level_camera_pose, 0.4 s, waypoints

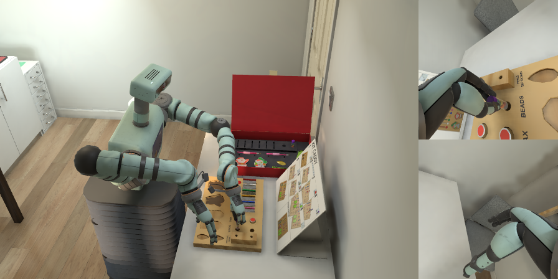R -50 967 829, 0 100 0, 53 0 -85, 81, tips 13 -10 103, 18 89 104, 3 90 105. L 66 1190 1064, 0 100 0, -48 0 88, 9, tips 13 -27 104, 17 -48 106, 4 -48 106. Base. Camera 1266, -2 59 81, 100 4 0
R488742457500600500553500415081t500500500i500500500m500500500 L516798516500600500452500588009t500500500i500500500m500500500 B500500500

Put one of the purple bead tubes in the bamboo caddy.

L516800516500600500452500588000t501490498i500507498m500504498
